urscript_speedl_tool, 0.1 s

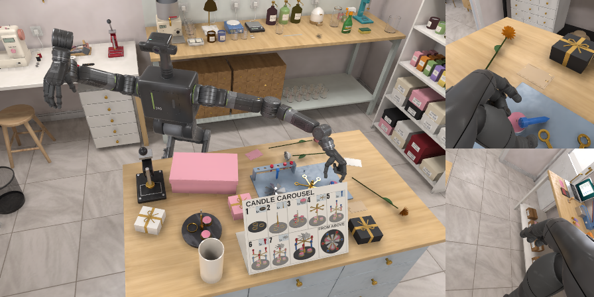R -608 731 1100, 0 100 0, -21 0 -98, 96, tips 15 -12 123, 21 106 124, 4 106 125, -13 107 122, -28 104 102. L 547 1119 1050, -20 82 -54, -94 0 35, 35, tips 15 -13 124, 15 -81 125, 6 -43 74, -10 -40 66, -22 -39 59. Base. Camera 1186, 1 67 74, 100 -2 0

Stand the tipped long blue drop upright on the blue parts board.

speedl(in_tool([0.000, 0.000, 0.000, 0.00, 0.00, 0.00]), a=5) # right
rq_move(0) # right
set_thumb([0.000, 0.000, 0.000]) # right
set_index([0.000, 0.000, 0.000]) # right
set_middle([0.000, 0.000, 0.000]) # right
set_ring([0.000, 0.000, 0.000]) # right
set_little([0.000, 0.000, 0.000]) # right
speedl(in_tool([0.003, -0.003, 0.009, 0.00, 0.00, 0.00]), a=5) # left
rq_move(163) # left
set_thumb([0.000, 0.000, 0.000]) # left
set_index([0.000, 0.000, 0.000]) # left
set_middle([0.000, 0.000, 0.000]) # left
set_ring([0.000, 0.000, 0.000]) # left
set_little([0.000, 0.000, 0.000]) # left
set_base([0.000, 0.000, 0.00])
